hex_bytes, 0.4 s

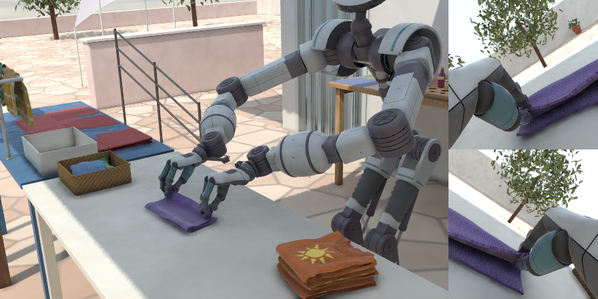R -230 705 1775, -44 83 -35, -66 -56 -50, 0, tips 22 54 153, 29 69 156, 4 60 153. L -93 707 1602, -44 83 -34, 67 56 49, 0, tips 22 -46 154, 31 -64 155, 7 -61 153. Base. Camera 747, -2 30 95, 100 5 0

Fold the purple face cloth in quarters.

80B8007F5800800800FFD7EF7428638098878417FE8768267FF7F97F7800800800FFF7EE89F85780276A84C7FD79D827800800800
